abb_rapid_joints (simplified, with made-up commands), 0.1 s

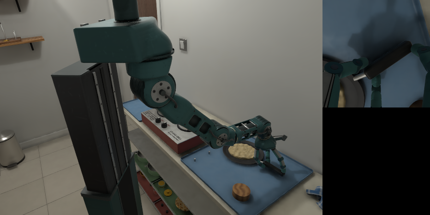R joints -42 37 50 9 -53 138, 512 350 31, 20 -20 -96, -27 -95 14, 67, tips 0 -26 152, 68 39 153, -18 10 153. Torso joints 771. Base. Camera 258 -546 789, -25 85 -46, 97 24 -7
MoveAbsJ [-41.8,37.0,49.6,9.1,-53.2,138.2], v10, fine, tool0;
g_MoveTo 66.6;
Set_thumb [0.0,-26.1,152.4];
Set_index [67.8,39.2,152.6];
Set_middle [-17.7,10.2,152.5];
Set_torso [770.6];
Set_base [0.0,0.0,0.0];

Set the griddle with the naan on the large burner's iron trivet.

MoveAbsJ [-41.7,37.4,48.9,9.7,-53.3,137.9], v30, fine, tool0;
g_MoveTo 63.0;
Set_thumb [0.0,-21.1,152.4];
Set_index [67.9,38.6,152.7];
Set_middle [-16.7,10.2,152.2];
